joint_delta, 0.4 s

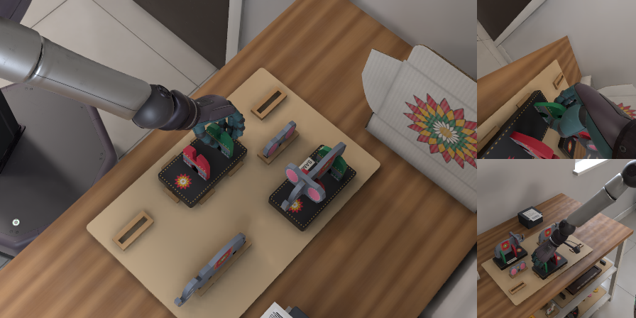R joints 45 58 43 98 12 14 -119, 603 -25 72, 40 -15 -91, 27 96 -4, 18, tips 15 30 124, 21 63 126, 4 63 125, -13 63 122, -28 64 109. Torso joints 714. Camera 783 -616 1318, -9 41 -91, 94 33 5

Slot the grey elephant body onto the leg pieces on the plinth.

R498462498505525522502506t500497500i500503500m500503500r500504500l500504500
